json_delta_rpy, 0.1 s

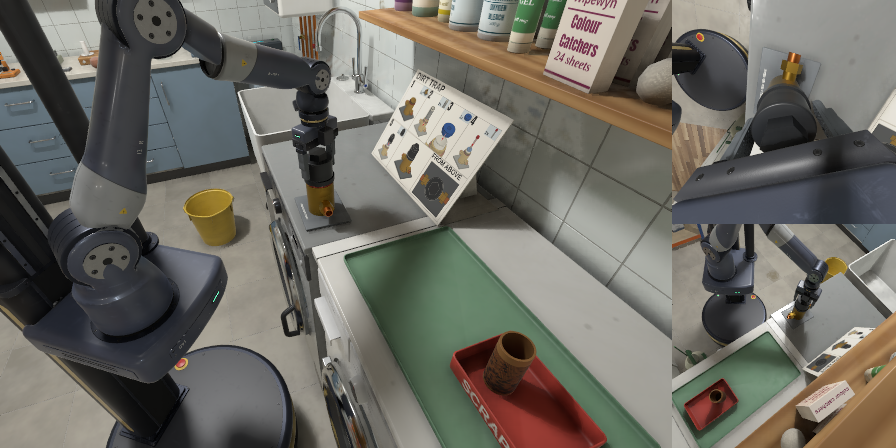R 310 433 990, 1 0 -100, 44 90 0, 81. Base. Camera 583 -300 1448, -23 73 -64, 96 27 -4

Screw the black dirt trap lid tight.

{"arm": {"position": {"x": 0.1, "y": 0.2, "z": -0.5}, "rotation": {"roll": 0.1, "pitch": -0.3, "yaw": 12.8}}}
